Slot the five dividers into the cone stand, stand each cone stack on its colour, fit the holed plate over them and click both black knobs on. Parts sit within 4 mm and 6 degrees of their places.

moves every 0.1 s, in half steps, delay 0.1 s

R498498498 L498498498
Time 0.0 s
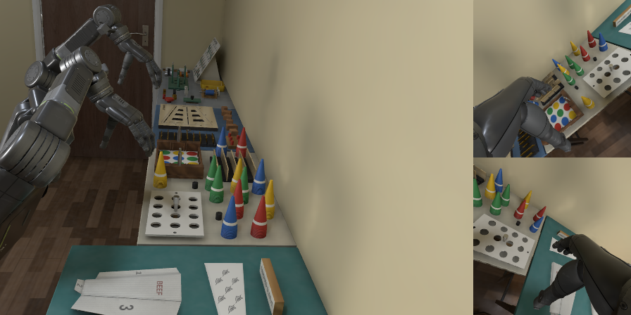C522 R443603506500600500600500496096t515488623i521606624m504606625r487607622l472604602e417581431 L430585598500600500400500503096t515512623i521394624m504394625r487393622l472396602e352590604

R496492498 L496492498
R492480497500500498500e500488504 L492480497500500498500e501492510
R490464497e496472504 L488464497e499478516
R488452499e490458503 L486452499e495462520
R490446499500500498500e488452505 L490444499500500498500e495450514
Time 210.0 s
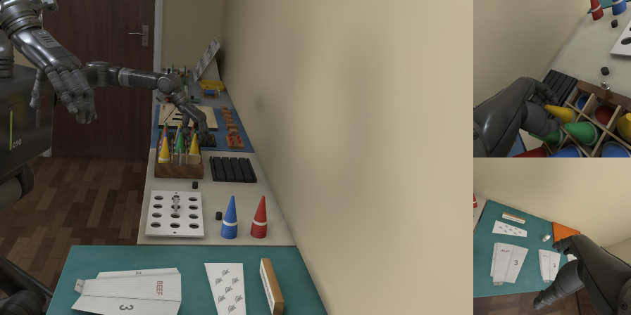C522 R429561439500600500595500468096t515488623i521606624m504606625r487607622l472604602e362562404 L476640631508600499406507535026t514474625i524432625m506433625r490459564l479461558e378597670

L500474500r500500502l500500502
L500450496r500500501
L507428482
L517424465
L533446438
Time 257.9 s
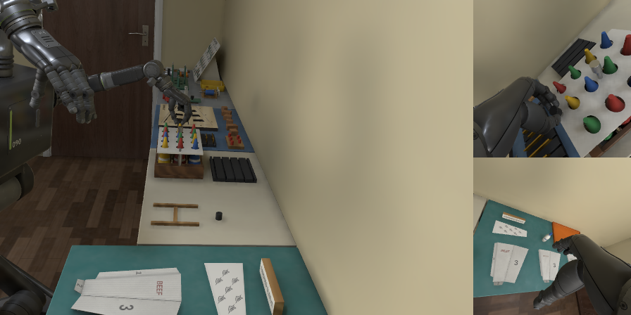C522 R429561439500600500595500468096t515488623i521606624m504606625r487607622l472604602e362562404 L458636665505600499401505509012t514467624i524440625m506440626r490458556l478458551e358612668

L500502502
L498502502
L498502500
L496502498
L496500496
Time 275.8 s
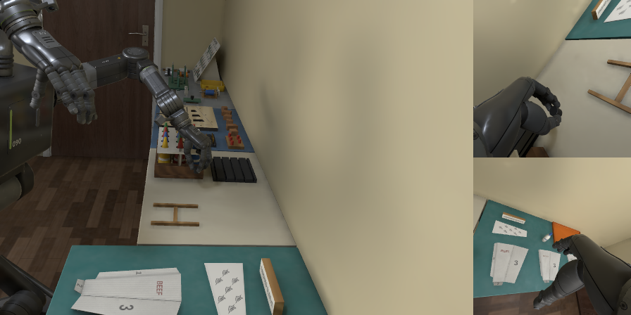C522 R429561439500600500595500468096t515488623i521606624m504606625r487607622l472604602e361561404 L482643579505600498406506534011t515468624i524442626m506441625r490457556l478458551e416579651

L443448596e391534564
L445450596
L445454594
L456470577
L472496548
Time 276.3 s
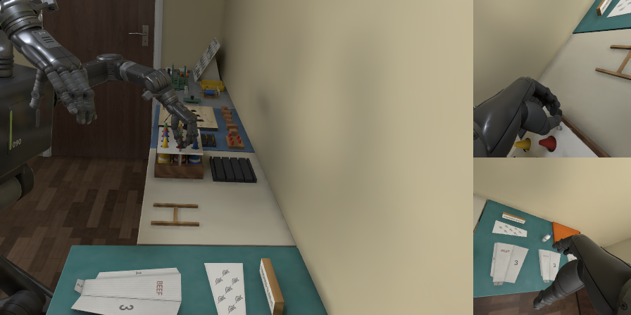C522 R429561439500600500595500468096t515488623i521606624m504606625r487607622l472604602e361561404 L467631604505600498406506534011t515468624i524442626m506441625r490457556l478458551e386591668

L488510523
hold
hold
hold
hold
hold
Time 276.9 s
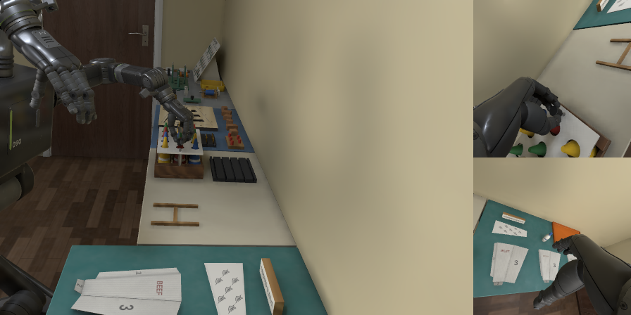C522 R429561439500600500595500468096t515488623i521606624m504606625r487607622l472604602e361561404 L465633607505600499406505534011t515468624i524442626m506441625r490457556l478458551e382593669

hold
L500500496
hold
hold
L500498500
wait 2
L502508500
L504516500
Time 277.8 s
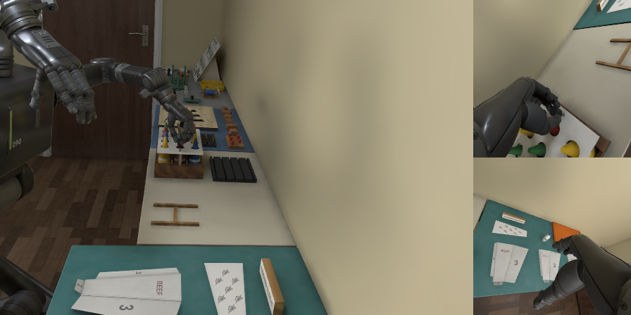C522 R429561439500600500595500468096t515488623i521606624m504606625r487607622l472604602e361561405 L466633606505600499406505534011t515468624i524442626m506441625r490457556l478458551e383593669

L506518498
L506512498
L502506500
L498502504
L496504504
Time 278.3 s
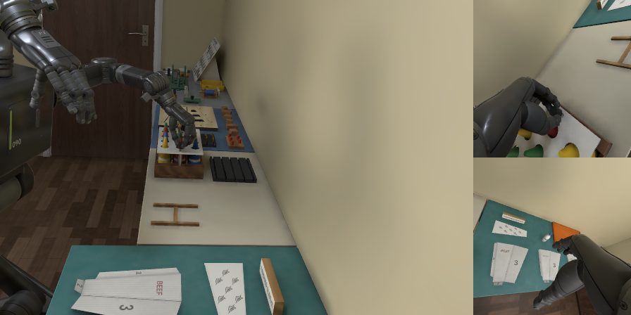C522 R429561439500600500595500468096t515488623i521606624m504606625r487607622l472604602e361561405 L467636606505600498406505534011t515468624i524442626m506441625r490457556l478458551e383593669

L494504502
L494504500i497511496
L494506498
L498504496
L500502494
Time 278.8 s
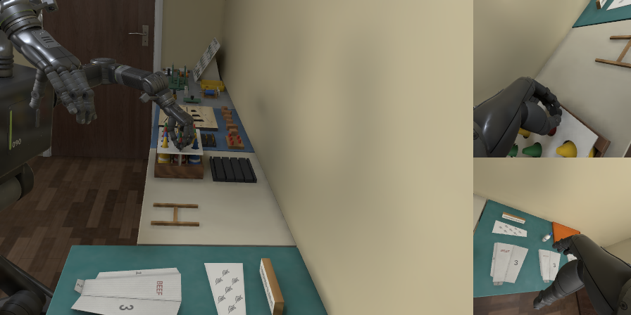C522 R429561439500600500595500468096t515488623i521606624m504606625r487607622l472604602e361561404 L466637606505600498406505534011t515468624i524443626m506441625r490457556l478458551e383593669

L502500496
L504500498
L502502500
L500504502
hold
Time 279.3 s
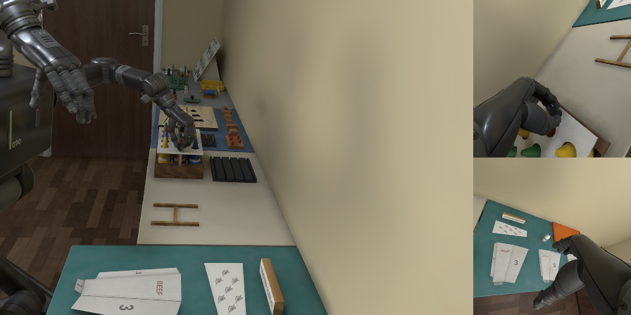C522 R429561439500600500595500468096t515488623i521606624m504606625r487607622l472604602e361561405 L466638606505600499406505534011t515468624i524443626m506441625r490457556l478458551e383593669

hold
hold
L500502500
L500504500t501488497i499507497m500504498
L500504500t500496499i500502499m500501499
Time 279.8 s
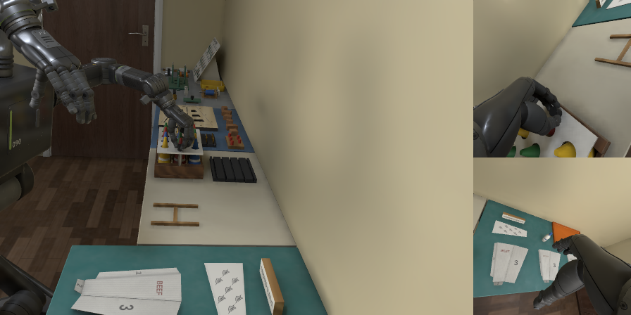C522 R429561439500600500595500468096t515488623i521606624m504606625r487607622l472604602e361561405 L466638606505600499406505534011t515469624i524443626m506441625r490457556l478458551e383593669

Lt500501500i500499500m500499500
Lt500501500i499499500m500499500
Lt500502500i499498500m500498500
Lt500502500i499498500m500498500
Lt500505500i500493500m500494500r500501501l500501501
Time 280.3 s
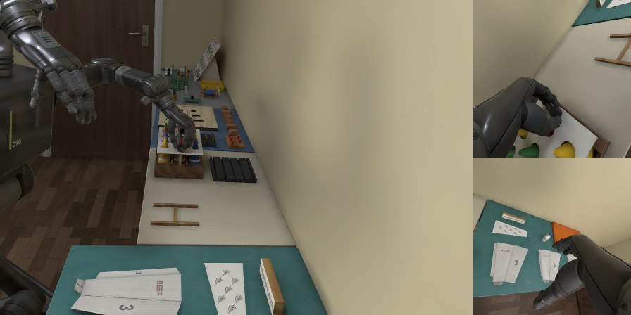C522 R429561439500600500595500468096t515488623i521606624m504606625r487607622l472604602e361561404 L466639606505600499406505534017t515471624i523440626m506438625r490457556l478458551e383593669

Li500492499m500495500r500500503l500500503
Lt500502500i500494499r500501505l500501503
Lt501498500i500498500r500503505l501503504
L500496500r500502505l501502505
L500488500r500501504l500500503
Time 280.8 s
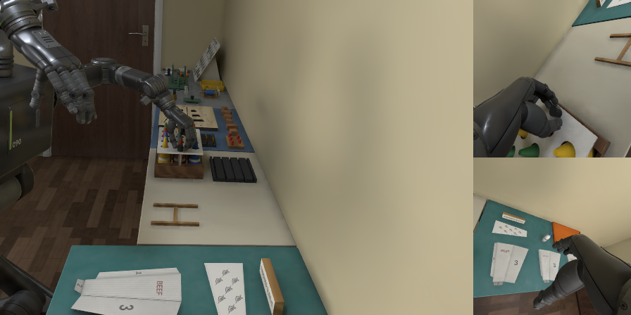C522 R429561439500600500595500468096t515488623i521606624m504606625r487607622l472604602e361561405 L466639606505600499406505534025t515474624i523433626m506434625r490459561l478461555e383593669

L500478500l500499503
L498474500r500500502l500500502
L498474500r500500502
L498482498
hold
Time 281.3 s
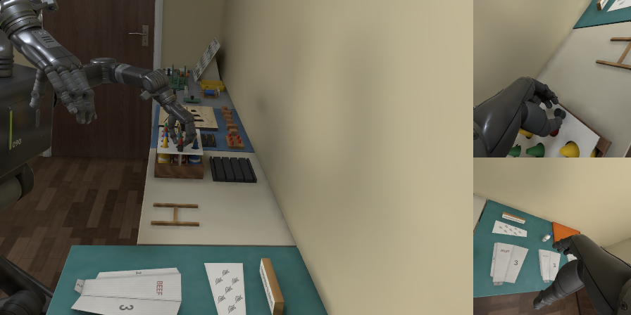C522 R429561439500600500595500468096t515488623i521606624m504606625r487607622l472604602e361561405 L466634606505600499406505534024t515472624i523433626m506433625r490459566l478461559e383593669

hold
Lt500497500i500504500m500502500
Lt500495500i500506500m500505500
Li500507499
Lt500495500i500507499m500505500
Lt500496500i500506500m500505500
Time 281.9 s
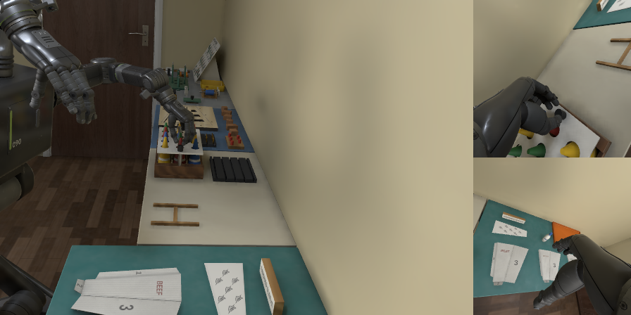C522 R429561439500600500595500468096t515488623i521606624m504606625r487607622l472604602e361561405 L466634606505600499406505534014t515468624i523440625m506438625r490459566l478461559e383593669

Lt500496500m500505500
Lt500495500i500505500m500505500
Lt500495500i500506500m500505500
Lt499495500m500505500
Lt499495500m500505500
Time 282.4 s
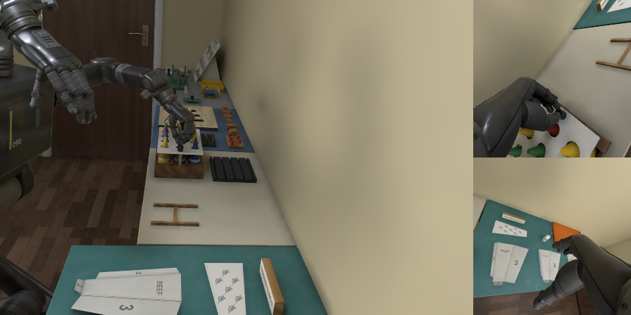C522 R429561439500600500595500468096t515488623i521606624m504606625r487607622l472604602e361561405 L466634606505600499406505534000t516461625i524447626m506446625r490459566l478461559e383593669

L500500500t500496499i499503499m500502499
L500508500t501491497i499505498m500504498r500500498l501500498
L500516500t501488495i498506497m500505497r500500497
L500520500t501495498i499503499m500502499l501499497
L498522500t501495498i499503499m500502499r500500497
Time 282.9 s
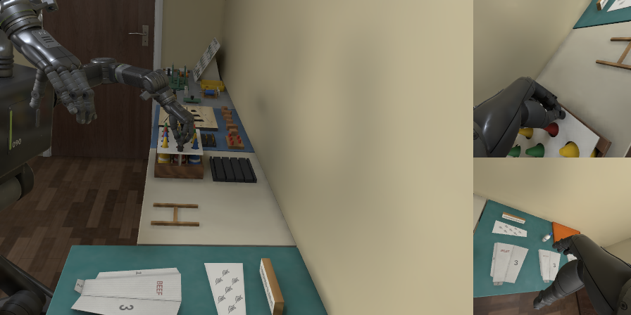C522 R429561439500600500595500468096t515488623i521606624m504606625r487607622l472604602e361561405 L466635606505600498406505534000t515457624i524450625m506449625r490459564l479461558e383593669

L500530502t501492497i499505498m500504498r500500497l500500498
L500536502500500502500t501490497i499506497l500500498
Lt502490497m499505498r500500497l500500498
L502536502t502489496i498509497m499506497l500499498
Lt502488496i497509497r500499497l500499498
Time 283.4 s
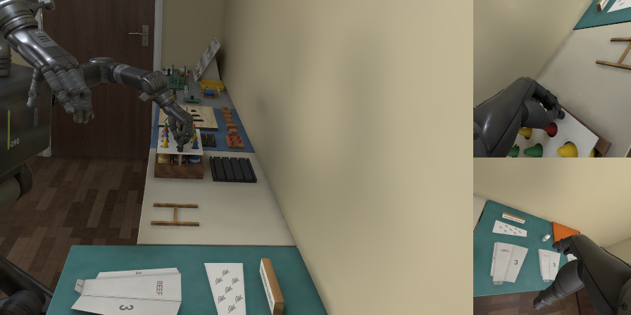C522 R428561439500600500595500468096t515488623i521606624m504606625r487607622l472604602e361561404 L466635606507600498406507535000t514455623i524450625m507448625r490460560l479460555e383593669

Li497506498l500499498
Lr500499498l500499498
L502530504t502491497i498504498m500505498
L502518504t502494498i499504498m500504499r499499499l500499499
L502506504t502495499i500503499m500503499
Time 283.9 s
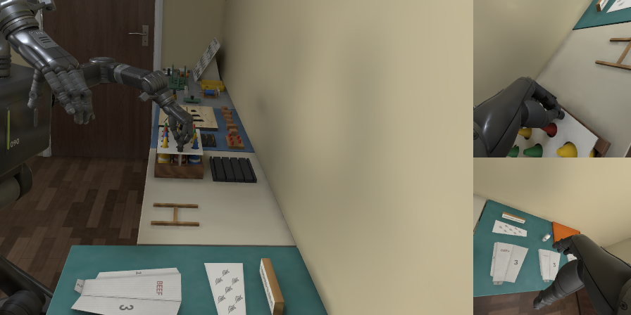C522 R428561439500600500595500468096t515488623i521606624m504606625r487607622l472604602e361561405 L466635606506600498406506535000t514456623i523450625m506448625r490458557l478458551e383593669

L502494502t502496499
L500490502t501498499i499501499m500501499r500500501l501501501
L498490500t501505500i500494500m500495500r500502503l500500502
Lt500514500i499491499m500487500r500502506l501501503
Lt500516501i501485501m500486501l501502506
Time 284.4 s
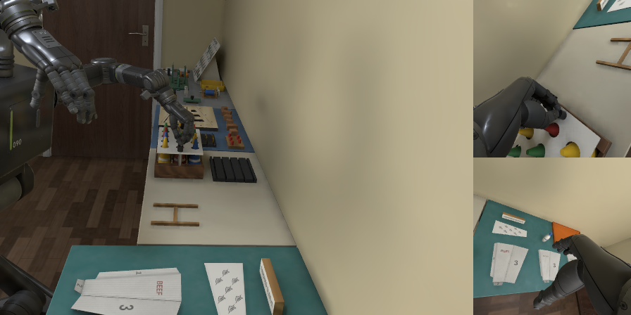C522 R429561439500600500595500468096t515488623i521606624m504606625r487607622l472604602e361561405 L466634606505600498406505535000t515458624i524447625m507446625r490459559l478458553e383593669

Li500488500m500490500
Lr500500502
Lr500500502l500500502
Lr500500502
L500504500r500500502l500500501
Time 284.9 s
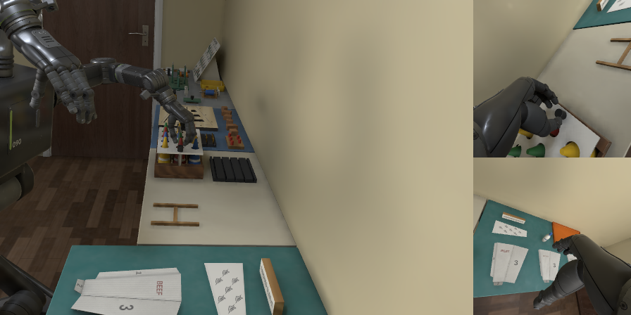C522 R429561439500600500595500468096t515488623i521606624m504606625r487607622l472604602e361561405 L466634606505600498406505534024t515473625i524434625m507434625r490460564l479460558e383593669

L500514500
L500522500
L498524500
L498518500
hold
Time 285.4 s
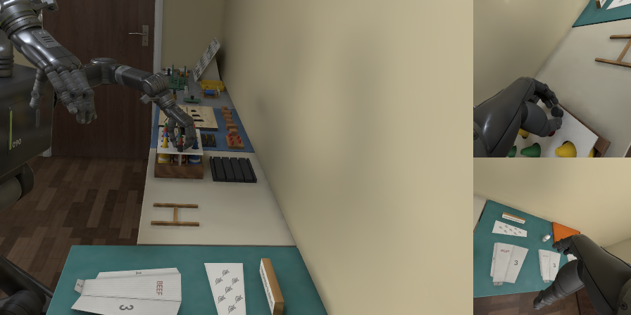C522 R429561439500600500595500468096t515488623i521606624m504606625r487607622l472604602e361561405 L466639606505600498406505534024t515473625i524433625m507433625r490460566l479461559e383593669

L500502498
hold
Lt500494500i500504500m500504500
hold
Lt500494500i500504500m500504500
Lt500500499i500504500m500504500
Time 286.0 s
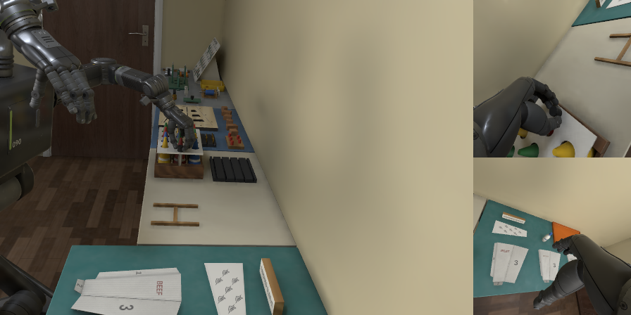C522 R429561439500600500595500468096t515488623i521606624m504606625r487607622l472604602e361561405 L466639606505600498406505534018t515470625i524436625m507436625r490460566l479461559e383593669

Lt500500499i500504500m500504500
Li500505500m500502500
Li500505500m500499500
Lt501497499i500501499m500501499
Lt501496499m500502499r500499498l500500499
Lt501495499l500500498
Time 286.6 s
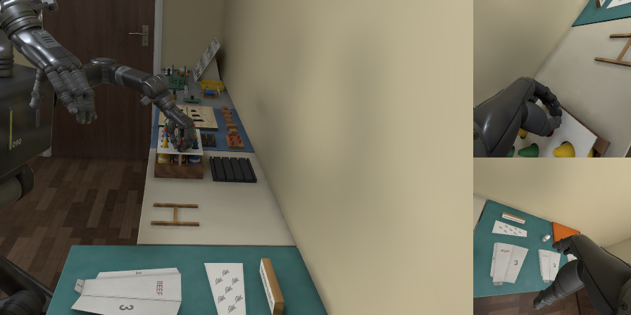C522 R429561439500600500595500468096t515488623i521606624m504606625r487607622l472604602e361561405 L466639606505600498406505534015t515470624i524441626m507439625r490460566l479461559e383593669

L500496500r500500497
L500494500i499502500r500500498l501500498
L500492500t500497500r500500498
L500490500
L500490500
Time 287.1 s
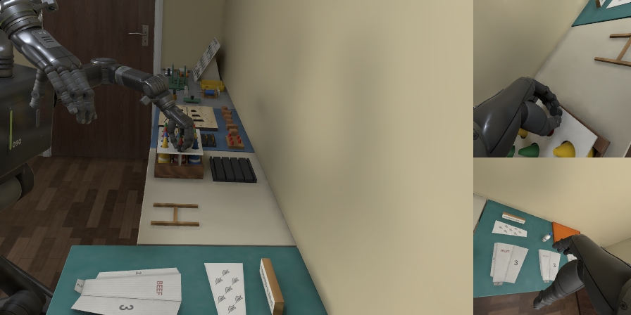C522 R429561439500600500595500468096t515488623i521606624m504606625r487607622l472604602e361561405 L466639606505600498406505534015t515469624i524440625m507439625r490460562l479460557e383593669

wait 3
Lt500498500i500501500m500501500
Lt500499500i500501500m500499500
Lt500501500i500499500
Lt500502500i500498500m500498500
Lt500503500i500497500m500497500
Lt500503500i500497500m500497500
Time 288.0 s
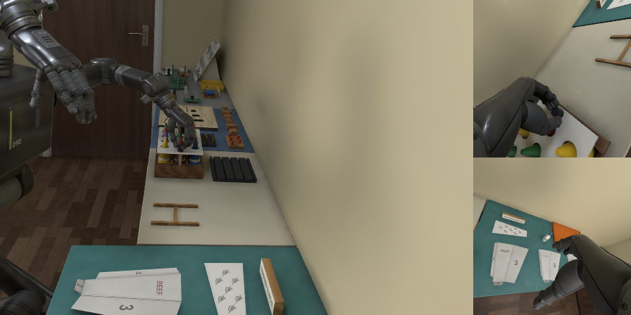C522 R429561439500600500595500468096t515488623i521606624m504606625r487607622l472604602e361561405 L466638606505600498406505534018t515471625i524438626m507438625r490459562l479460556e383593669

Lt500504500i500493500m500494500r500500502l500500501
Ll500500502
Lr500500502
Lr500500502l500500502
Lr500500502
hold
